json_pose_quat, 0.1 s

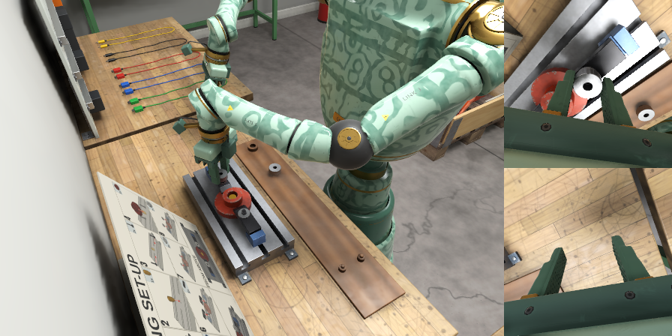R 391 -321 128, 30 -7 -95, -22 -98 0, 59. L 487 -34 94, 0 0 -100, -84 -54 0, 33. Base. Camera 695 545 688, -33 -65 -69, -88 48 -3
{"right": {"position": [0.391, -0.321, 0.128], "rotation": [0.016, 0.982, -0.109, 0.153], "gripper": 0.059}, "left": {"position": [0.487, -0.034, 0.094], "rotation": [0.002, 0.877, -0.480, -0.001], "gripper": 0.033}, "base": [0.000, 0.000, 0.000]}

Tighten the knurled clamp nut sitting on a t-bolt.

{"right": {"position": [0.392, -0.321, 0.128]}, "left": {"position": [0.488, -0.033, 0.094], "rotation": [0.002, 0.871, -0.491, -0.001], "gripper": 0.000}}
